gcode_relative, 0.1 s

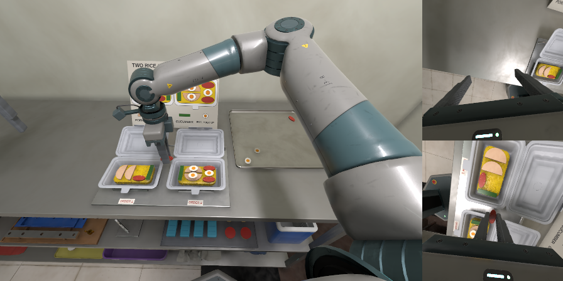R 541 -1 904, -1 0 -100, 97 -23 0, 20. L 645 428 1052, 0 0 -100, 0 -100 0, 128. Base. Head -19 44. Camera 134 -25 1346, 68 -24 -69, -32 -95 0

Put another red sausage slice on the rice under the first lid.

T1 G91 G1 X0.1 Y22.4 Z-2.6 A0.0 B0.1 C-1.8 S19.1
